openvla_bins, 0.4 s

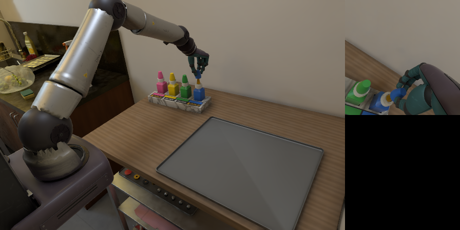R 119 -202 1136, 14 82 56, 65 -50 57, 16, tips 15 31 124, 24 62 125, 6 62 125, -10 43 56, -22 42 51. Base. Camera 627, -11 -84 -53

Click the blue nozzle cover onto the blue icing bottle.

130 145 138 131 130 125 2 128 128 128 128 128 128 128 128 128 128 128 128 128 128 128 128 128 128
